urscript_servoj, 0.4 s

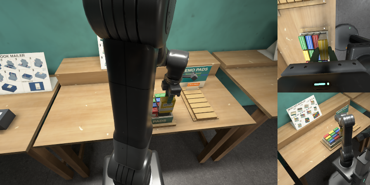R joints 26 15 106 1 57 63, 351 -209 209, 4 0 -100, -100 0 -4, 30. Torso joints 473. Base. Head -6 44. Camera -88 -10 698, 71 -8 -70, -11 -99 0
servoj([0.4526, 0.2584, 1.8506, 0.0250, 0.9936, 1.1006])
rq_move(186)
set_torso([0.473])
set_base([0.000, 0.000, 0.0000])
set_head([-0.1096, 0.7709])

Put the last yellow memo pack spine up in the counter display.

servoj([0.4528, 0.3255, 1.8989, 0.0274, 0.8776, 1.0967])
rq_move(200)
set_head([-0.1079, 0.7708])
